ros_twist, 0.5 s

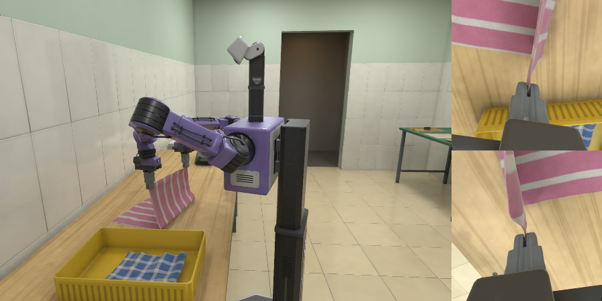R 442 -129 193, -3 0 -100, 100 0 -3, 2. L 441 184 194, -3 0 -100, -100 0 3, 2. Base. Camera -233 1124 616, 33 -91 -24, -94 -34 -1

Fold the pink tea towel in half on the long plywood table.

right_twist: {linear: {x: -0.062, y: 0.000, z: 0.001}, angular: {x: 0.00, y: 0.00, z: 0.00}}
right_gripper: {position: 0.000}
left_twist: {linear: {x: -0.063, y: 0.001, z: 0.001}, angular: {x: 0.00, y: 0.00, z: 0.00}}
left_gripper: {position: 0.006}
cmd_vel: {linear: {x: 0.064, y: 0.000}, angular: {z: 0.000}}
